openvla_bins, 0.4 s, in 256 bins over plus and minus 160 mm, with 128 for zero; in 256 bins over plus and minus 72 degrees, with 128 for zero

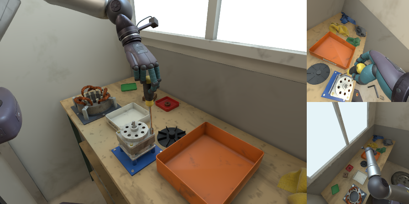R -14 -49 546, 5 84 54, 55 42 -72, 26, tips 15 25 124, 24 65 125, 7 67 125, -10 43 56, -22 42 51. Base. Camera 1360, -5 -86 -51

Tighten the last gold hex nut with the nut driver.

127 129 127 132 194 168 28 128 128 128 128 128 128 128 128 128 128 128 128 128 128 128 128 128 128
